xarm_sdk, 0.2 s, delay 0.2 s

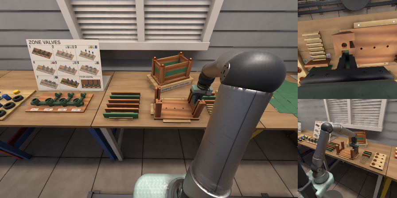R 518 -155 923, 0 0 -100, 1 100 0, 10. Base. Camera 14 151 1446, 71 1 -71, 1 -100 0
arm.set_servo_cartesian([518.4, -154.7, 923.4, 179.7, -0.2, 179.4])
arm.set_gripper_position(76)
base.move(0.0, 0.0, 0.0)

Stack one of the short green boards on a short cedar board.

arm.set_servo_cartesian([518.6, -154.9, 920.9, 180.1, -0.1, 179.4])
arm.set_gripper_position(241)
